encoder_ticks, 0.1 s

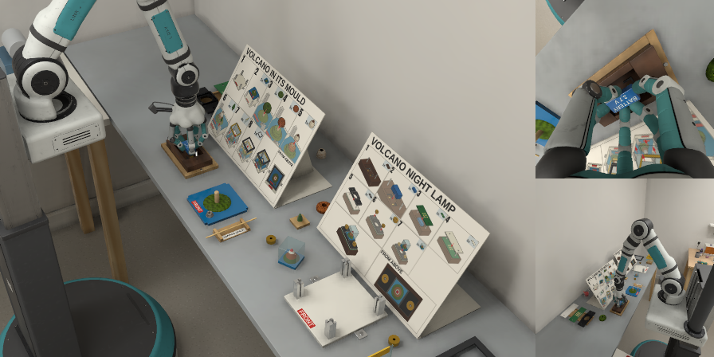R joints 9 31 132 1 17 -6, 428 -53 907, 0 0 -100, 100 -6 0, 19, tips 0 -22 146, 30 -10 146, 9 13 146, -9 13 146, -31 -10 146. Torso joints 785. Base. Camera -339 -1595 2196, 43 64 -64, 83 -56 0
2145,2400,3552,2061,2239,1979,19,0,-22,146,30,-10,146,9,13,146,-9,13,146,-31,-10,146,785,0,0,2048

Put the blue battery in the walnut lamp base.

2144,2410,3550,2061,2228,1979,4,0,-10,140,15,-9,140,10,4,142,-11,4,141,-15,-9,139,785,0,0,2048
